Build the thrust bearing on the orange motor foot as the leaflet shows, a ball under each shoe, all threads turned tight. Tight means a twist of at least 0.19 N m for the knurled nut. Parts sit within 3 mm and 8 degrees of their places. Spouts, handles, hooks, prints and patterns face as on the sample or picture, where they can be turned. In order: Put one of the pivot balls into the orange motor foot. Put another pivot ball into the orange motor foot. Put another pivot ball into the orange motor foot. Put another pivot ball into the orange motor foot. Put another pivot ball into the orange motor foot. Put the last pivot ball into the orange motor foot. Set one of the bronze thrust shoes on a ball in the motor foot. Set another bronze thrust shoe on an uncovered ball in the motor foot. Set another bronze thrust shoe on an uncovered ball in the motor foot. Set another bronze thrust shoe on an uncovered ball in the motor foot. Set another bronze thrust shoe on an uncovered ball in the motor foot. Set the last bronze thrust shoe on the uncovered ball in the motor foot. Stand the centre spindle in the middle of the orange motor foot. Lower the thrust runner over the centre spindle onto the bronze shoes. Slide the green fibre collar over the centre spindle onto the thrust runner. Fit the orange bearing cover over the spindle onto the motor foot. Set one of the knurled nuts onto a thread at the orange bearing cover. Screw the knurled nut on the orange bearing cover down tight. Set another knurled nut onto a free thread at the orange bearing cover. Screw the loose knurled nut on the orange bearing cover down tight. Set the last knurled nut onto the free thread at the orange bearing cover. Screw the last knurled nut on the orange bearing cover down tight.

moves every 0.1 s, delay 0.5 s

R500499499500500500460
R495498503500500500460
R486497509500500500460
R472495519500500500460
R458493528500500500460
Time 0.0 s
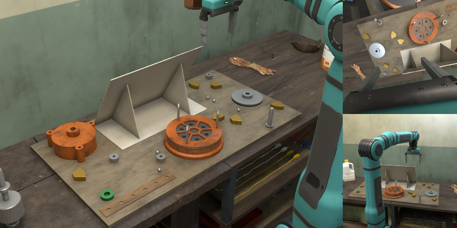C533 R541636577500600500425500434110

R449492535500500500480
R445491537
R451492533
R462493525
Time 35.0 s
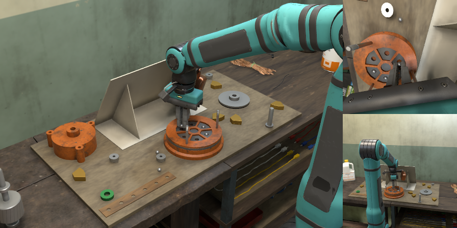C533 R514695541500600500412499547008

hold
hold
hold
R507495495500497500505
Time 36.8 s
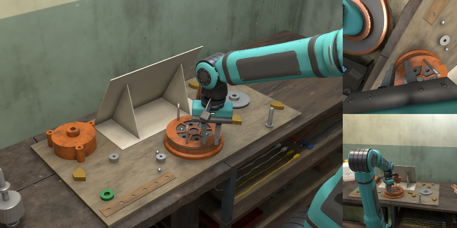C533 R534693511500600501400500500025

R438506500499478501500
R449506504499482500500
R462506504500487500500
R479504503500493501500
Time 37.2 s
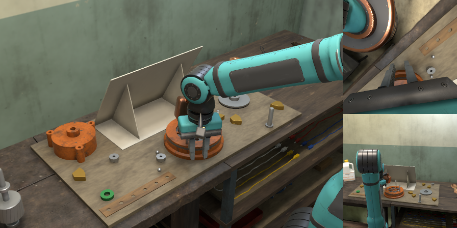C533 R520694499500600501403501474025

R490501502500497501500
hold
R500499500
hold
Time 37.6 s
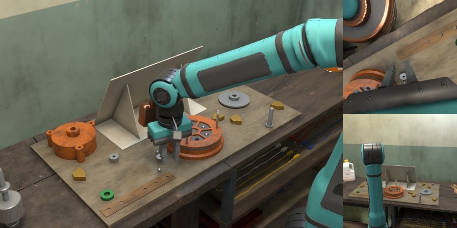C533 R501697498501600500413501451025

hold
R501505500
R501512501
R501519502
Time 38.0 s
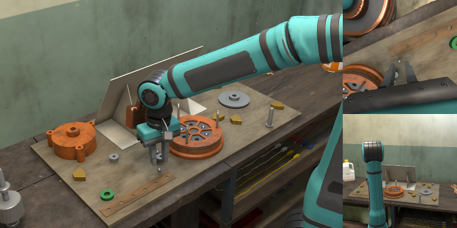C533 R497698499500600500415500447025

R501521501
R501517500
R500512500
hold
hold
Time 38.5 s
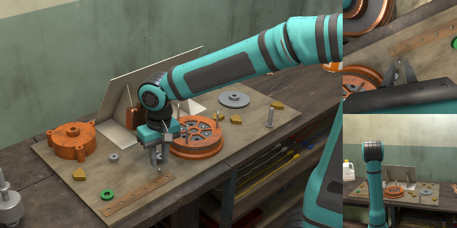C533 R497701499500600500415500447025

hold
hold
R501499499500500500475
hold
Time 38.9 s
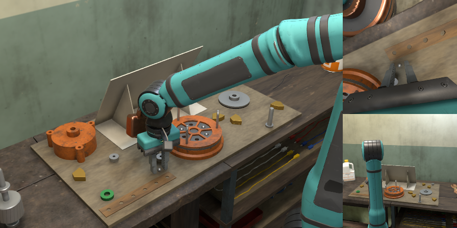C533 R497706500500600500415500447025

hold
hold
R501494500500499500500
R502484499500498500500
R511474496500495500500
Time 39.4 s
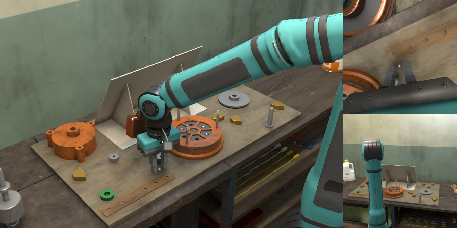C533 R497706500500600500415500447010

R527467490500490501500
R543468488500486501500
R555473490500484500500
R559480500500484500500
R558485514500484499500
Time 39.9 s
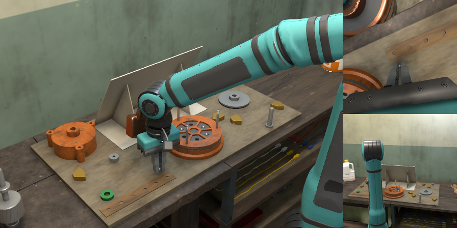C533 R497704499500600500416500446009

R550489531500484499500
R538491545500484499500
R522494556501484499500
R507495561501484499500
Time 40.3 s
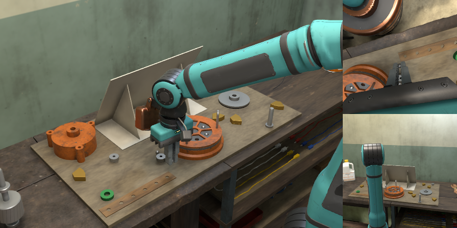C533 R511694496499600500425500434008

R496498557501485499500
R491500545501488500500
R492501529501492500500
hold
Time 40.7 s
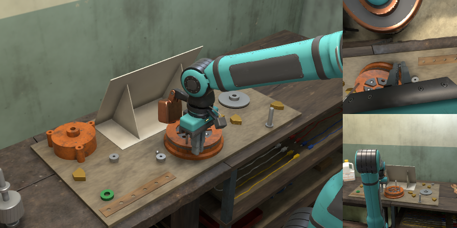C533 R526690506499600499438499422008

R499499505
R500499501500500500500
hold
hold
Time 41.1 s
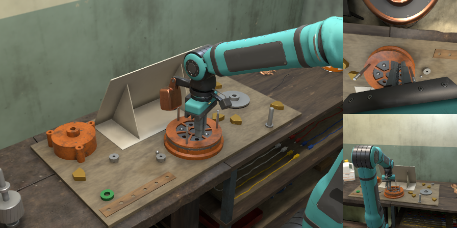C533 R525690524500600500451499413008

R500504500
R500508500
R500512500
R500513500
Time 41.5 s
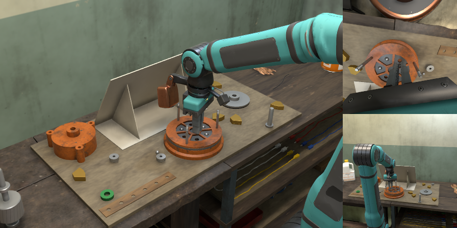C533 R525690526500600500453500412008

R500511499
R500507500
R501503499
hold
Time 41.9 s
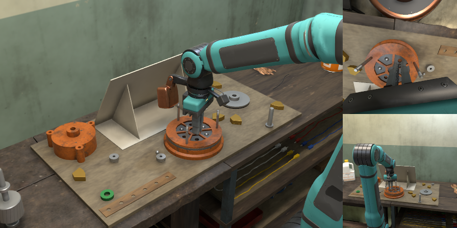C533 R525692527500600500453500412008

R501500499
hold
hold
R500499500500500500512
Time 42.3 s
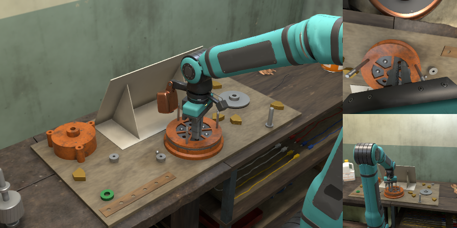C533 R524695527500600500453500412008

hold
hold
hold
hold
hold
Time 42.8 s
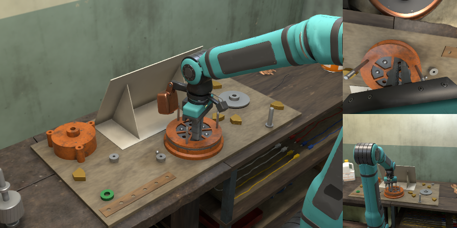C533 R525696526500600500453500412008

R501495499500497500505
R500491500500492500500
R499486500500486500500
R498484502500480500500
R496484503500477500500
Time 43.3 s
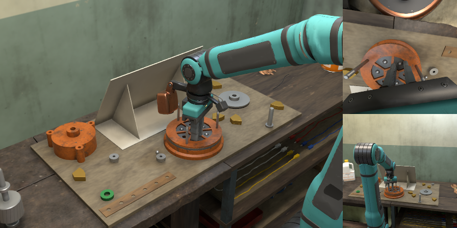C533 R524696527500600500453500412020

R494485505500475500500
R491488506500475500500
R489490507500475500500
R487493507500475500500
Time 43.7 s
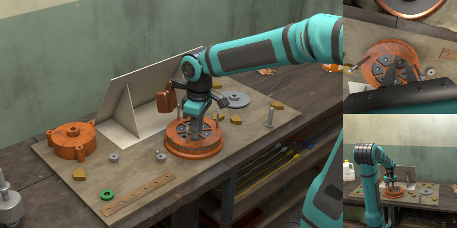C533 R524692527500600500465500406025

R486496507500475500500
R484498506500475500500
R484499505500476501500
R484499503500476501500
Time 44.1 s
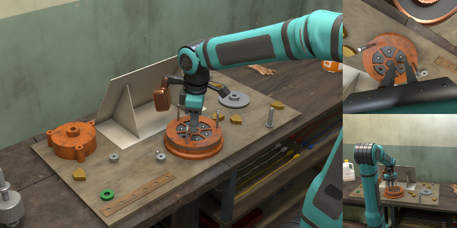C533 R521688529500600500493500400025

R484499502500476500500
R483499501500475500500
R483500500500475500500
R484500498500475500500
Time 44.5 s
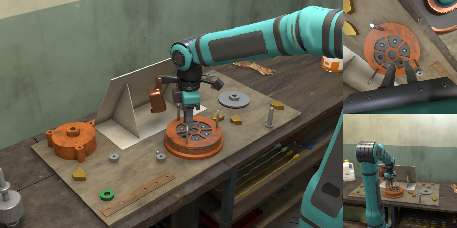C533 R516687531500600500522500402025

R484500496500475500500
R484500495500475500500
R484500494500475501500
R485501493500476501500
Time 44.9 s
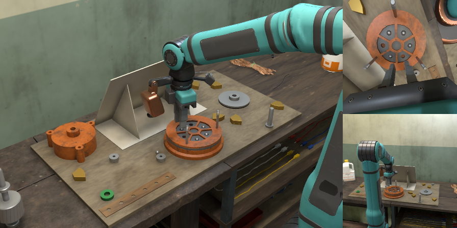C533 R511687532500600500548500412025

R486502491500475500500
R487503490500475500500
R488503489500475500500
R488504488500476500500
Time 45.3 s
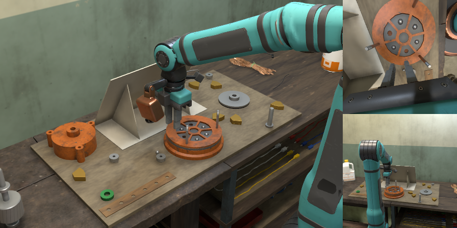C533 R505688530500600500571500430025

R489504487500476500500
R491506487500475500500
R492507487499475500500
R494509488499475500500
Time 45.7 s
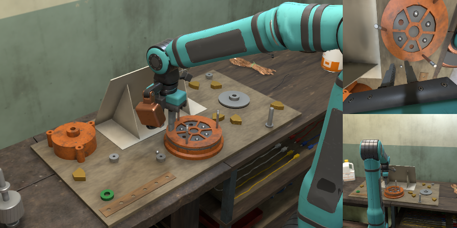C533 R500689527500600500588500453025

R494510489500475500500
R496512491500476501500
R497512493500477501500
R499511495500481500500
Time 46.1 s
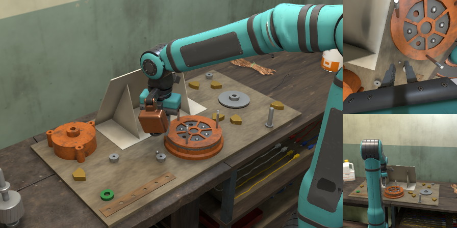C533 R497691523500600500598500480025

R500508497500486500500
R500505498500492500500
hold
hold
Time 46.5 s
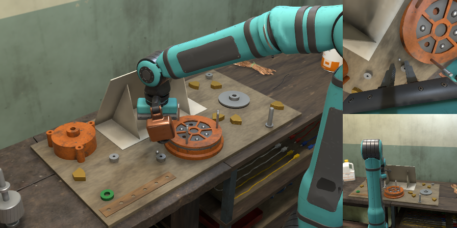C533 R495695520500600500600500508025

R501499500
hold
hold
hold
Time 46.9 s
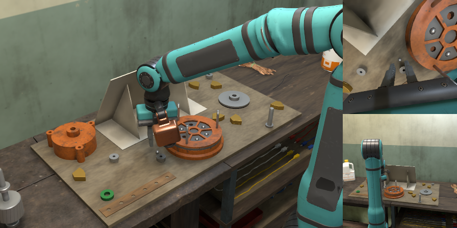C533 R495697519500600500598500520025

R501505501
R501512501500499500500
R501519501
R500520501
R501517500
R501512500
hold
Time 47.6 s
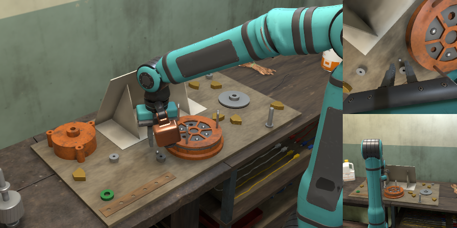C533 R495698520500600500598500521025

hold
hold
hold
R500499500500500500475
